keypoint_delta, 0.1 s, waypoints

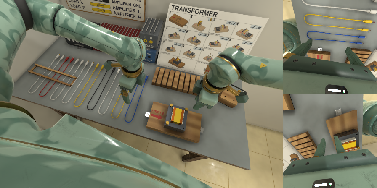R 219 461 231, -1 100 0, -38 0 -93, 30. L -33 471 297, 0 100 0, 42 0 91, 110. Base. Head 25 60. Camera 577, 0 86 51, 100 0 0

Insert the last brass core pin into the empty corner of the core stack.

R566480524510500496492501505 L501500500498499501500499500 B500500500 E501500
